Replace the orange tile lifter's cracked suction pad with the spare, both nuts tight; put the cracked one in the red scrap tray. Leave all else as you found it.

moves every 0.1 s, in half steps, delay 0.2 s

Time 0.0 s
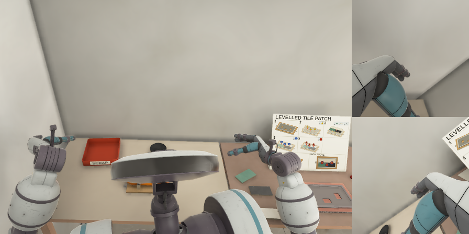C535 R576687471414536536542509590119t521486652i530630654m506630655e634753354 L380672456514545588599486491119t521513652i530370654m506370654e366742356

hold
R500496500 L500496500e509502505
R500488500e512478492 L500488500e525506517
R500476500e519462488 L501476499e536502525
R501466499e521450486 L501464499e542492528
R501456499e518444489 L501454499e541480529
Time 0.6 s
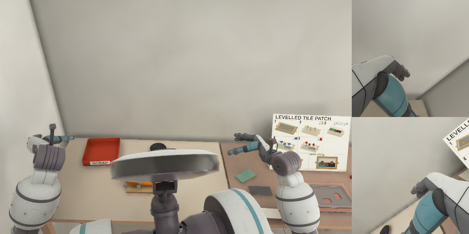C535 R576684471414536536542509590119t521486652i530630654m506630655e636748353 L381670456514544588599486491119t521513652i530370654m506370654e370743359

R500446500e518440495 L500448500e540472534
R500442500501500501500e518438501 L500442500e537466534
R500444500e516442501 L499444501e531462528
R500452500e510448498 L500452500e526466519
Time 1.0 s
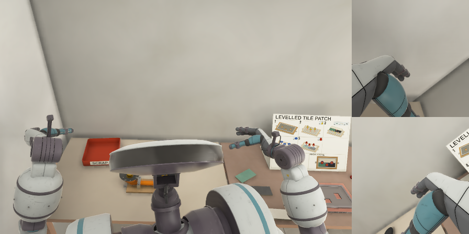C535 R576673471414535536542509590119t521486652i530630654m506630655e640736352 L381658455514544589599486491119t521513652i530370654m506370654e379737366

R499456499e507452498 L500456500501500501500e526466513
R499458499e506456497 L500458500e524468509
R500456500e506454500 L500456500e525466512
R501454501e506452500 L500454500e523462513
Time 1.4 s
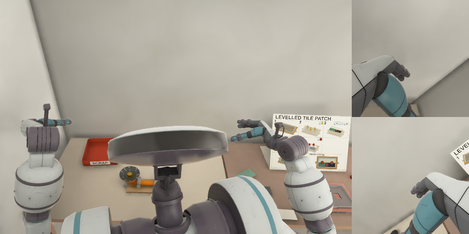C535 R576663470414535536542509590119t521486652i530630654m506630655e642726352 L381649456514544589599487491119t521513652i530370654m506370654e384730369

R500454500e506452500 L501454501e525460515
R500456500e506454500 L500454500e526462513
R500456500e504454498 L500456500e525462512
R500456500e504454498 L500458500e527462509
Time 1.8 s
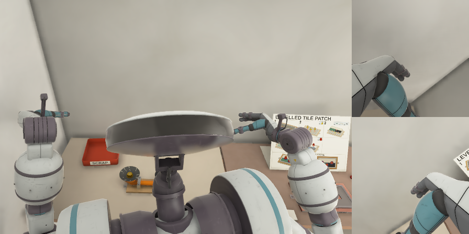C535 R576654471414535537542509590119t521486652i530630654m506630655e643716352 L381639456514544589599487491119t521513652i530370654m506370654e389721372

R500456500e506452497 L500456500e527460509
R500456500e504452496 L500456500e530460509
R501458499e503452494 L500458500e534460507
R501458499e504452493 L500460500e540462507
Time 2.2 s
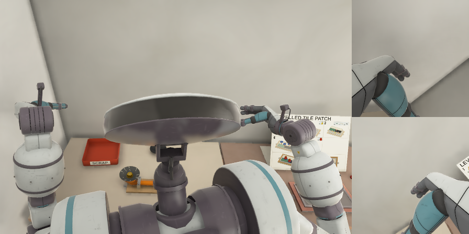C535 R576644471414535537542509590119t521486652i530630654m506630655e644706352 L381630456514544589599487491119t521513652i530370654m506370654e395713374

R500462500e502452491 L500464500e544464505
R499474501e501456487 L501474501e549470497
R499486501e501466484 L499488501499498499500e549482497
R500498500499500499500e504480487 L500502503e543494504
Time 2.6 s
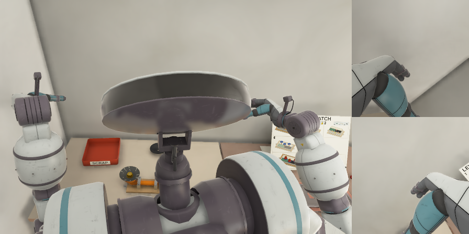C535 R576637471414535536542509590119t521486652i530630654m506630655e645696350 L381622456514544589599487491119t521513652i530370654m506370654e404706375

Re504492496 Le524502509
R501500501
hold
hold
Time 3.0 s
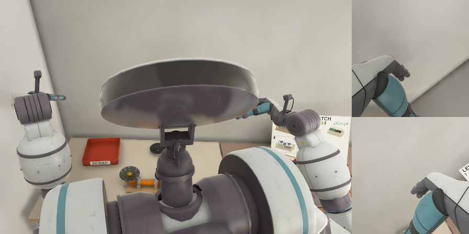C535 R576637471414536536542509590119t521486652i530630654m506630655e645694348 L381623456514544588599486492119t521514652i530370654m506370654e410706375

hold
B498497501
R500498500 L500498500 B493490502
B488482504
B483475506
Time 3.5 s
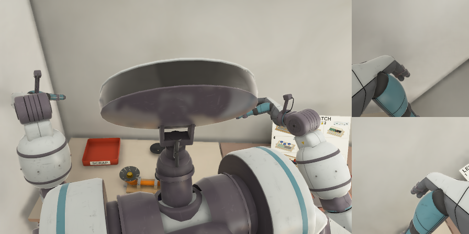C535 R576637471414536536542509590119t521486652i530630654m506630655e647694348 L381623456514544589599486492119t521513652i530370654m506370654e411706375

B480470507
B478467507
B477466507
B477466508
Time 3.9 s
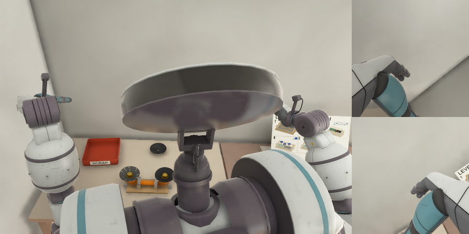C535 R586637468413536535540509591119t521486652i530630654m506630655e660694347 L391622449512544589599486493119t521514652i530370654m506370654e423706369

B479469507
B483474506
B487481504
B492489503
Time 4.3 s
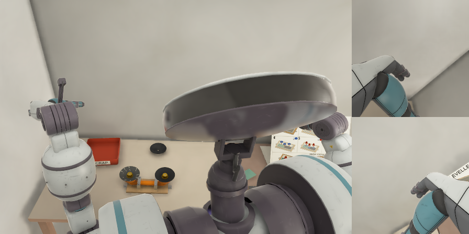C535 R599637464413536533538509592119t521486652i530630654m506630655e674694345 L404622442510544589599486496119t521514652i530370654m506370654e437706362

hold
hold
hold
hold
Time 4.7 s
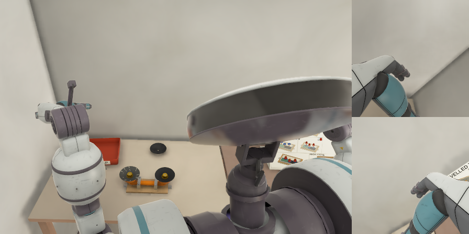C535 R602637464412536532538509592119t521486652i530630654m506630655e677694345 L408622440509544589599486496119t521514652i530370654m506370654e440706361

hold
hold
hold
hold
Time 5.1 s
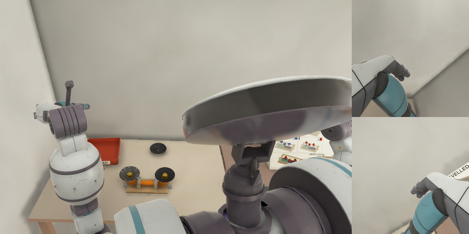C535 R602637464412536532538509592119t521486652i530630654m506630655e677694345 L408622440510544589599486496119t521514652i530370654m506370654e440706361

hold
Li499500500m500503500
Li497500500m500524497
Li494500500m501558479
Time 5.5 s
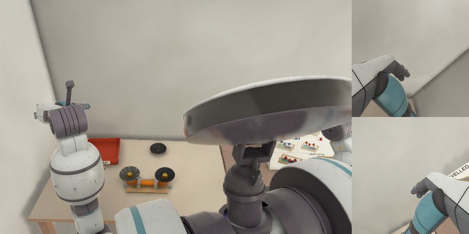C535 R602637464412536532538509592119t521486652i530630654m506630655e677694345 L407622440510544589599486496119t521514652i530370654m506370654e440706361

Li493500499m502567450
Lm502546446
Lm502517462
hold
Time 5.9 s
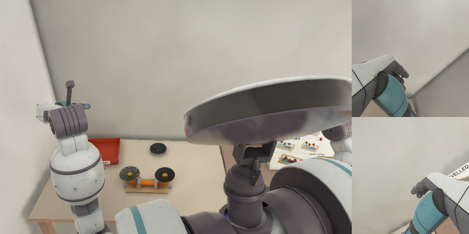C535 R602637464412536532538509592119t521486652i530630654m506630655e677694345 L407622440510544589599486496088t521514652i523373654m507438619e440706361

Lm500501495
hold
Ri499500500m500497500
Ri497500500m500476497
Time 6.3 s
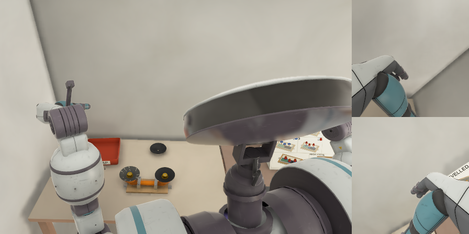C535 R602637464412536532538509592119t521486652i530630654m506630655e677694345 L407622440510544589599486496083t521514652i522374654m508446593e440706361

Ri494500499m501442479
Ri493500499m502433450
Rm502454446
Rm502483462
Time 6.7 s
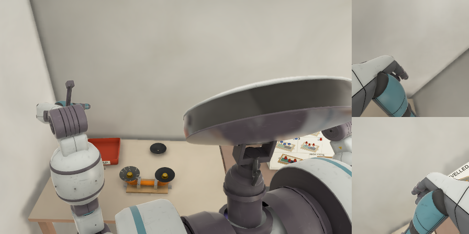C535 R602637464412536532538509592094t521486652i524629653m507572632e677694345 L407622440510544589599486496083t521514652i522374654m508446593e440706361

hold
Rm500499495
hold
hold
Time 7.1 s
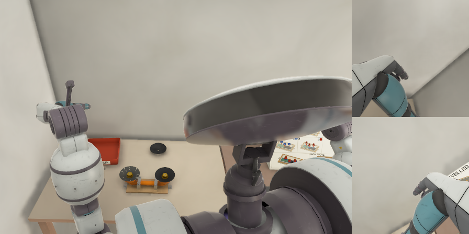C535 R602637464412536532538509592085t521486652i522629653m508555593e677694345 L407622440510544589599486496083t521514652i522374654m508446593e440706361

Rt500503501i500490502 L498514487497502503500t500497501i499503501e480510468
Rt500506501i500486502 L495530476495504509500t500496501i499505500e472522445
Rt500509501i500485501 L490546466489506515500t500496501i500504500e473530426
Rt500510500i500488500 L487554467484508520500t500496501e474530419
Rt500510500i500490500 L484558467480510528500i500495499e468528408
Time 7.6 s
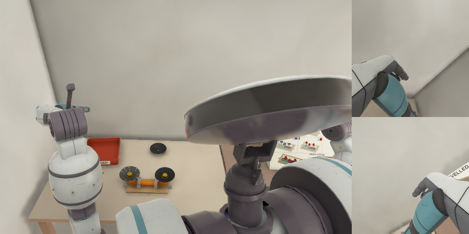C535 R602637464412536532538509592075t522491653i522618655m508554593e677694345 L407627437509547588599490495077t522511653i521381656m508446593e436709352

Rt500511500i500490500 L483564471477510531500t500489502i500503500m500500498e466526401
Rt500511500i500490500 L479566473477508531500t500499500i500494498m501500500e466520401
Rt500511500i500489500 L479564473477506531500t500499500i500498499e469514401
Rt500511500i500489500 L478570474474504531500t500486502i500512502m500500498e472512401
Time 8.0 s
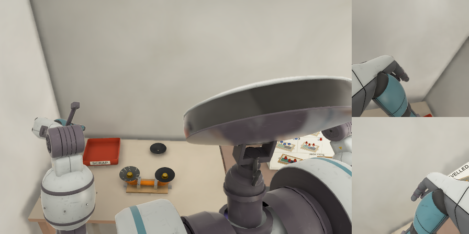C535 R602637464412536532538509592055t522504653i522604654m508554593e677694345 L403640430504561579599509489068t522503654i522384656m508446592e429714332

Rt500511500i500489500 L478572474474504531500t500501499i500499499m499500500e475506401
Rt500511500i501489500 L475582474473502529500t500498500i500502500e480504400
Rt500510500i501494500 L471588473471498528500t500491501i501509501m500500498e483502403
Rt500510500i500496500 L468592473471496525500t500502500i500498500m500500501e488498410
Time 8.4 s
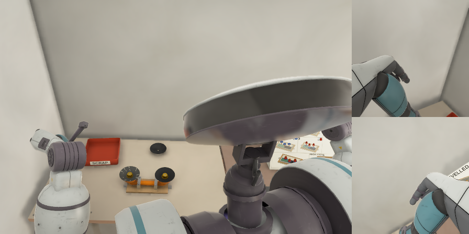C535 R602637464412536532538509592034t522518653i522590655m508554593e677694345 L398655424491573567594528482063t521499655i522386656m508446592e424716311

Rt500510500i500496500 L468598473471494522500t500507498i500492498e492498417
Rt500501500 L468600473472492518500t500510498e498498428
Rt501513497i502483496m500500497 L469594474475490515500e502500442
Rt500501500i500499500m501500500 L474580478482492511500e504500455
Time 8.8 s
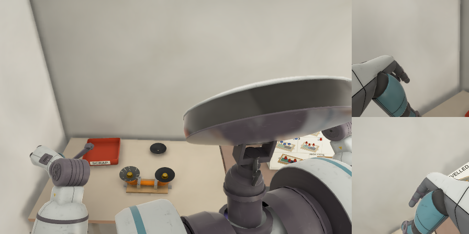C535 R602637464412536532538509592019t522530653i523584655m508554593e677694345 L391675418475583550589540478068t521502654i522382655m508446593e422715294

Ri500502500m500500501 L480568484486494506500e507502463
Rt500509498i501494498m500500499 L484550488492496503500e509502473
Rt499499501i499503501m500500501 L491534492496498502500e508500480
Rt500503500i500500501m500500501 L497520494
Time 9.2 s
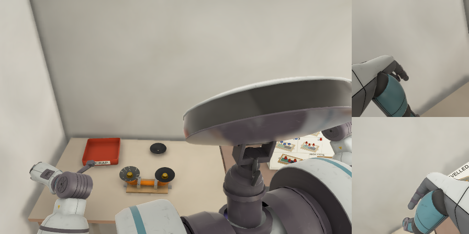C535 R602637464412536532538509592014t522532653i523580654m508554593e677694345 L385691413467586538587544477072t521505653i522379654m508446593e423716286

Rt500495501i499508502 L499506499
hold
hold
hold
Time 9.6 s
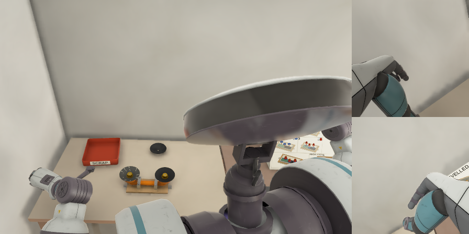C535 R602637464412536532538509592012t521535653i523581655m508554593e677694345 L384695412466586537587544478072t521505653i522379654m508446593e424716284

R497500500
R493498499499498504500
R484494499498496511500
R476490500496494516500e497502506
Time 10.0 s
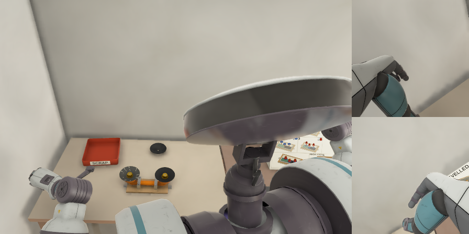C535 R601637464412535532537510592015t522533653i523583655m508554593e677694345 L384695412466586537587544478072t521505653i522379654m508446593e424716284

R467486497497492521500e498500509
R460484496494488527500e496504510
R455480496491486533500e492508514
R450472495490486537500e491506519
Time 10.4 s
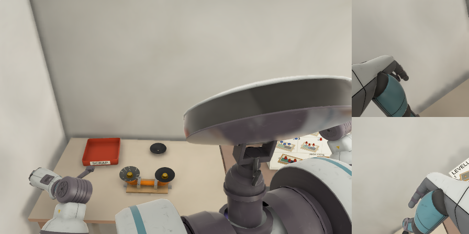C535 R595634463406522525530518594015t522533653i523583655m508554593e676695347 L384695412466587537587544477072t521505653i522379654m508446593e424716284

R447470492486484542500e489508517
R446466491484482547500e488510519
R446458491480480552500e487508523
R447456492475478556500e485510525
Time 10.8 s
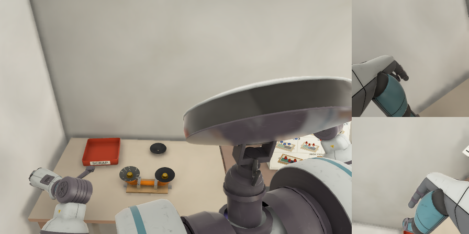C535 R583626461401495513511532594015t522533653i523583655m508554593e674696351 L384695412466586537587544478072t521505653i522379654m508446593e424716284

R452450494471476561500e484510526
R456450498466474564500e483512528
R463448502460472567500e481510529
R468450508456472568500e480510531
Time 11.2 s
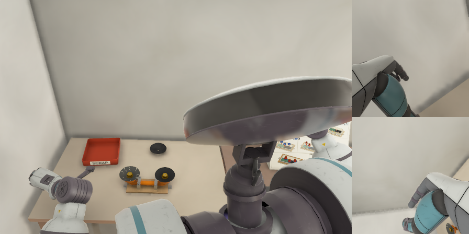C535 R573614459410456502478548585015t522533653i523583655m508554593e671697356 L384695412466586537587544478072t521505653i522379654m508446593e424716284

R474456517450470569500e480510533
R478460524443468570500e479510535
R482468535439466572500e479508535
R483480545435466571500e477506536
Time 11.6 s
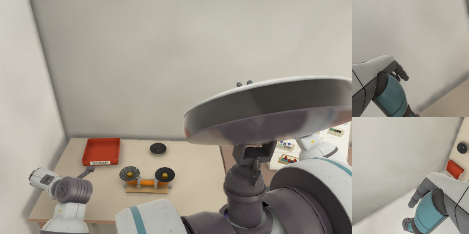C535 R569602463442419508436552557015t522533653i523583655m508554593e667699364 L384695412466586537587544478072t521505653i522379654m508446593e424716284

R484496556429464568500e479504538
R477512563425462567500e480502539
R470526571422462567500e479500541
R459546574416462564500
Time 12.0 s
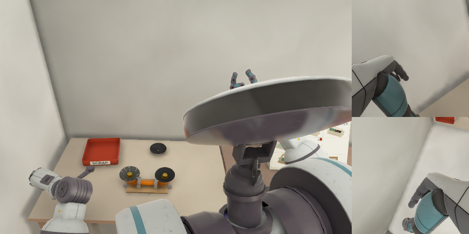C535 R566600475480411541405528514015t522533653i523583655m508554593e662700372 L384695412466586537587544478072t521505653i522379654m508446593e424716284

R442564572411460565500
R413582562405456565500
R379584540409456560500
R353570509419458553500e436510564
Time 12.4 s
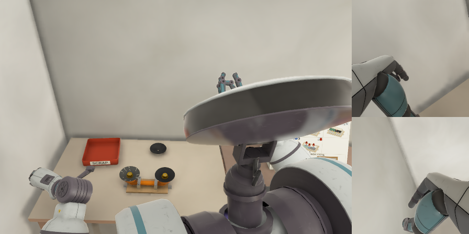C535 R555614492496447585404478482015t522533653i523583655m508554593e655702381 L384695412466586537587544478072t521505653i522379654m508446593e424716284

R339556483427462547500e429506565
R334546464432464541500e425502567
R334542453434464537500e419500567
R340550453431468531500e421494566
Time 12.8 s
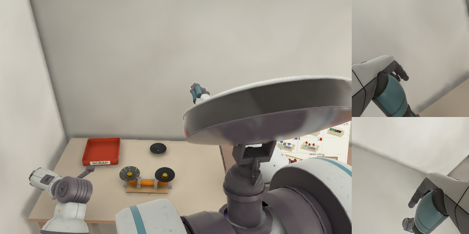C535 R522628491480495598426436481015t522533653i523583655m508554593e638705393 L384695412466586537587544478072t521505653i522379654m508446593e424716284

R353564468429476524500e421488566
R369582486426486516500e422482561
R385598498425494507500e425480558
R401598496428498502500e427476555
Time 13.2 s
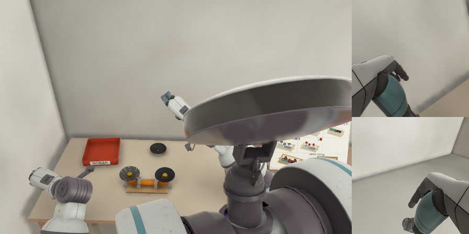C535 R489644484461537585441420508015t522533653i523583655m508554593e620705406 L384695412466587537587544478072t521505653i522379654m508446593e424716284

R410598488433500496500e431476551
R420592478437502491500e433472547
R428584469443506488500e434470542
R436578463447508487500e437470539
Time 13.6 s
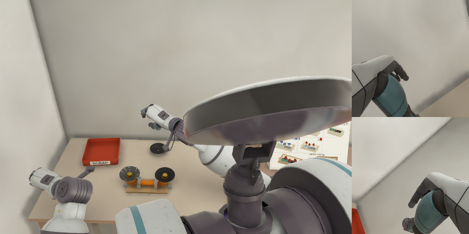C535 R470666480462572558440433544015t522533653i523583655m508554593e606700416 L384695412466586537587544478072t521505653i522379654m508446593e424716284

R446570461453508484500e439470536
R456562459457508482500e442470534
R464554459462508482500e446470529
R471548460467508480500e452472526
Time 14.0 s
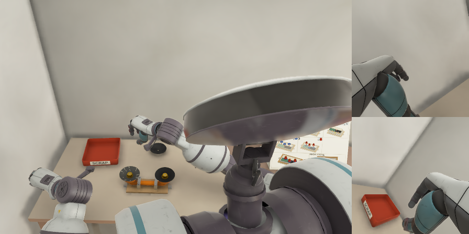C535 R458682471474591531438460567015t522533653i523583655m508554593e593695423 L384695412466586537587544478072t521505653i522379654m508446593e424716284

R479540461471508481500e454472523
R483532465475510483500e460474520
R487526469480508484500e465476517
R492522473484508485500e470478515
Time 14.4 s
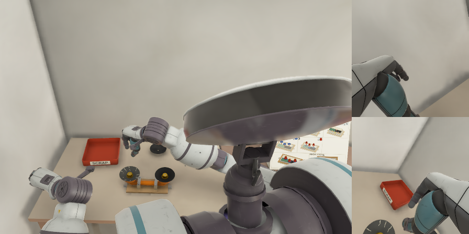C535 R454691462487599512438483577015t522533653i523583655m508554593e584689427 L384695412466586537587544478072t521505653i522379654m508446593e424716284

R496518478488506486500e475482512
R498514482490506488500e478486509
R498508487493504490500e483488506
R498506490e490492505
